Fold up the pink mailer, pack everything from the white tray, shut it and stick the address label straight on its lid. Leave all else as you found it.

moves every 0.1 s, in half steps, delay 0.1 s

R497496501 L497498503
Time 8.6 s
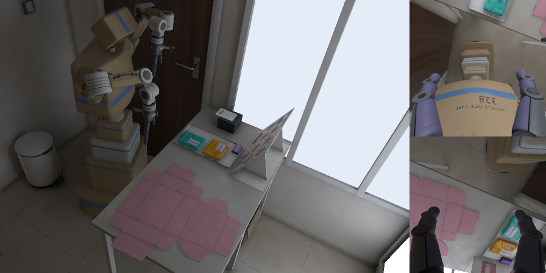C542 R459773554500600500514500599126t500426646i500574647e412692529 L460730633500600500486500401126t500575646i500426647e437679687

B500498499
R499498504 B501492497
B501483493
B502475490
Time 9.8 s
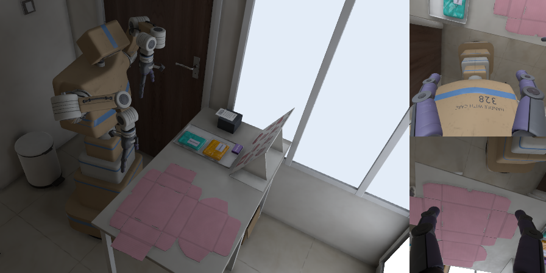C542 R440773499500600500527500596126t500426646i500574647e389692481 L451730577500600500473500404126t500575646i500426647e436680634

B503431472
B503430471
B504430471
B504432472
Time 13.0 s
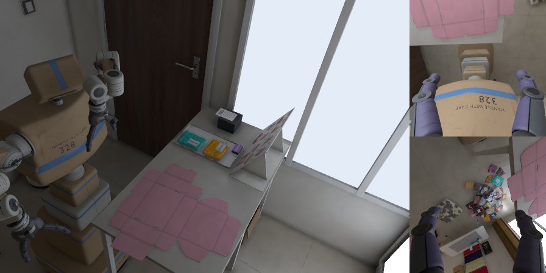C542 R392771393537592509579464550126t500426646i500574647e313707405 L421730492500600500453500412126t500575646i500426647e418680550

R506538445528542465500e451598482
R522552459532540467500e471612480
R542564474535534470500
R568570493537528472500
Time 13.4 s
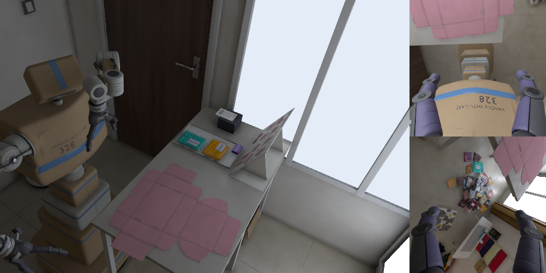C542 R397782384561577516576437515126t500426646i500574647e306729401 L421730492500600500453500412126t500575646i500426647e419680550

R592570516535520476500e543614479
R612566537534510482500e569602483
R634554560528502484500e594584483
R641540577521496488500e605560489
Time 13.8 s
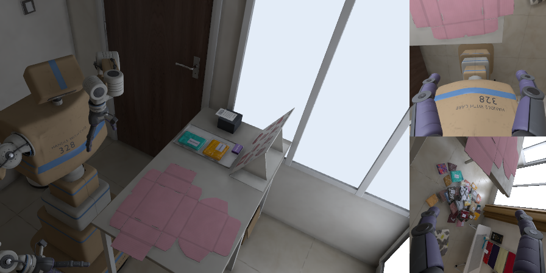C542 R421796390573562528567426491126t500426646i500574647e320751397 L421730492500600500453500412126t500575646i500426647e419679550

R644526588513492492500e618542495
R640512597506488496500e629520499
R631500599498486499500e628500507
R617490592489486501500e620482515
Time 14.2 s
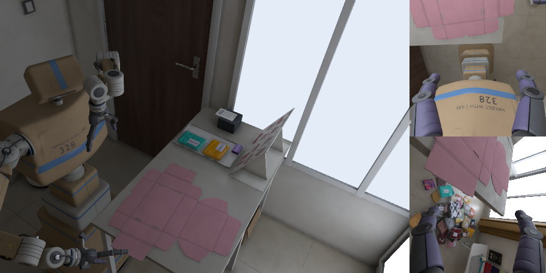C542 R451800410572558538565425492126t500426646i500574647e346756396 L421730492500600500453500412126t500575646i500426647e418680550

R605482584483488501500e611466520
R592476573477488499500e599456525
R573474558475490498500e582452525
R561472546475492498500e573452527
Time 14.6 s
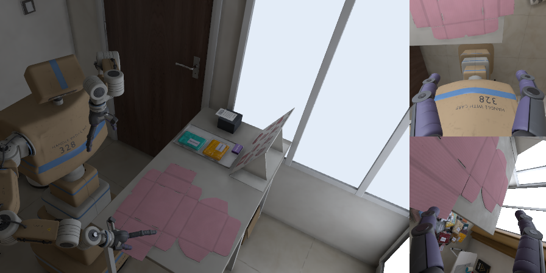C542 R471797425568563536565425509126t500426646i500574647e367747401 L421730492500600500453500412126t500575646i500426647e418679550

R552472534477494499500e560454529
R542474525479496499500e547460528
R528478516484498499500e533468522
R520482511488498498500e524478516
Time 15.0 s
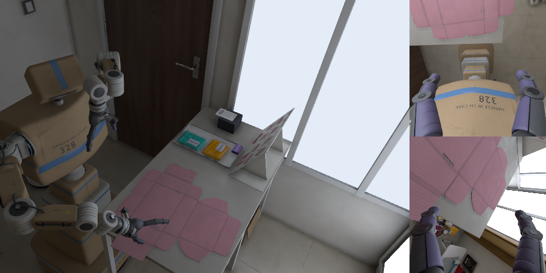C542 R480792430568568529564426523126t500426646i500574647e377739406 L421730492500600500453500412126t500575646i500426647e418680550

R510488508492500499500e513488513
R503494505
hold
hold
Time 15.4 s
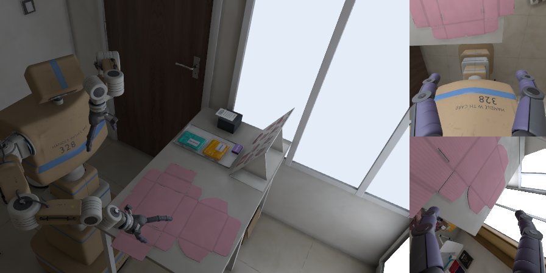C542 R481791430568568527564427525126t500426646i500574647e379737407 L421730492500600500453500412126t500575646i500426647e418679550

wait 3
R497494503
R496494505
hold
R499496504
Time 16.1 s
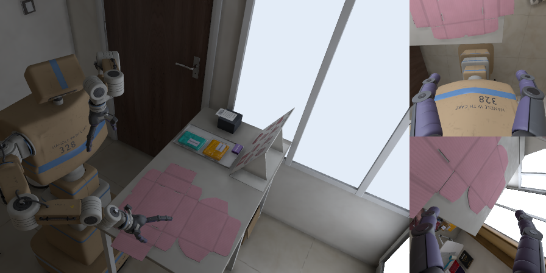C542 R481791431568568527564427525126t500426646i500574647e379737407 L421730492500600500453500412126t500575646i500426647e418679550

hold
hold
Le499500502
Le485490512
Le475484519
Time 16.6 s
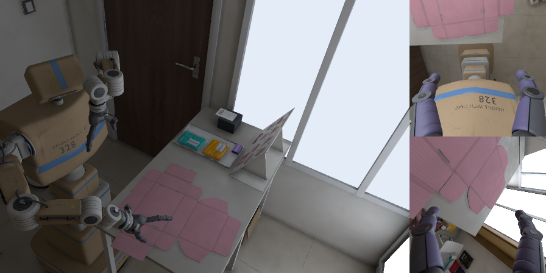C542 R481791431568568527564427525126t500426646i500574647e379737407 L421730492500600501453500412126t500575646i500426647e416678551

Le474482521
Le479484518
Le482488517
Le485490514
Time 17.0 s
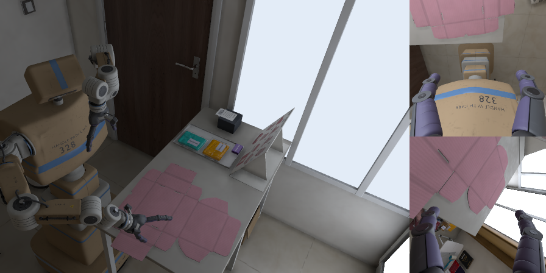C542 R481791431568568527564427525126t500426646i500574647e379737407 L421730492499600501453500412126t500575646i500426647e411674556

Le487492513
hold
Le492498504
hold
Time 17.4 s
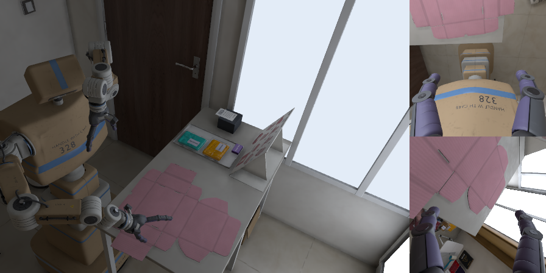C542 R481791431568568527564427525126t500426646i500574647e379737407 L421730492499600501453500412126t500575646i500426647e409673558

hold
Le492504491
hold
Le491508482
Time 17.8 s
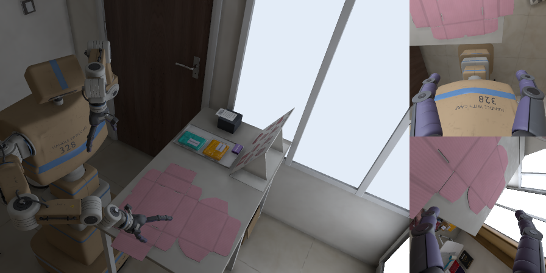C542 R481791431568568527564427525126t500426646i500574647e379737407 L421730492499600500453500412126t500575646i500426647e408673558

Le491512476
Rt500505500i500494500 L501502503t500495500i500506500e494512475
Rt500512500i500488500 L514514503499500496500t500488500i500512500e504510482
Rt500512500 L532530504498498493500t500488500i500512500
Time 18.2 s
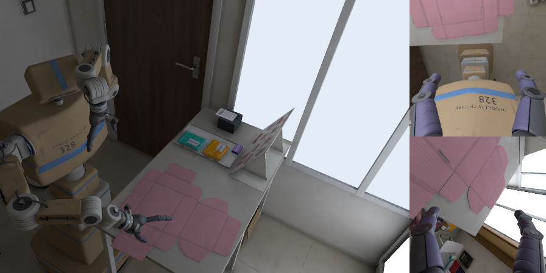C542 R481791431568568527564427525121t500431646i500568647e379737407 L422731492500600500453500412121t500569646i500432647e407674555

Rt500510500i500489500 L553550505497498491500t500490500i500511500
Rt500507500i500489500 L568564504494498487500t500493500i500504500
Rt500505500i500489500 L577572503492496487500t500495500i500504500
Rt500505500i500489500 L579572503492496485500t500501501i500505501
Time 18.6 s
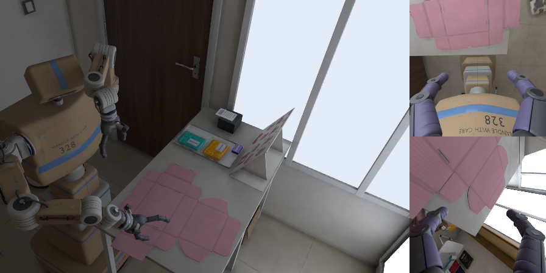C542 R481791431568568527564427525095t500442647i500554647e379737407 L436744492508600496455500411100t500558646i500441647e416675556

Rt500506500i500489500 L579572503494498485500t500491502i500524501e563524489
Rt500507500i500489500 L577572503492498485500t500499500i500502500e565530488
Rt500508500i500489500 L577572503492498485500t500492500i500511500e560532491
Rt500508500i500489500 L577570504492496485500t500503498i500490498e561536489
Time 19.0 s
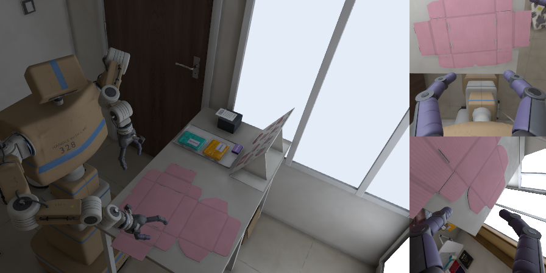C542 R481791431568568527564427525075t500450646i500542647e379737407 L453760491517598492456501410086t500554647i500452648e429681554

Rt500508500i500488500 L575570504492496487500
Rt500508500i500495500 L575572502492498487500i500491499
Rt500508500i500494500 L578574501492498485500e553548486
Rt500511500 L578572501492498485500e557558487
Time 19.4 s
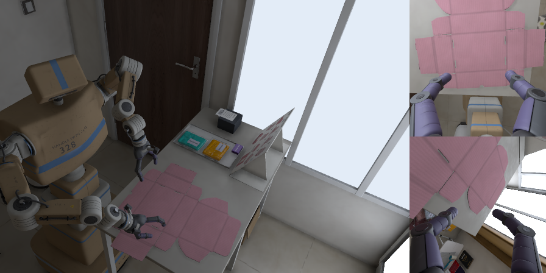C542 R481791431568568527564427525057t500460646i500533647e378737407 L470776491527596488458501409095t500556646i500445647e441689552

Rt500503499i500494498 L579574503492496485500e562566491
Rt500513497i500478494 L575570502492496487500e557568494
Rt500504499i500495499 L562556504493498489500e546560496
Rt500514497i500485496 L546542503495498490500e530546497
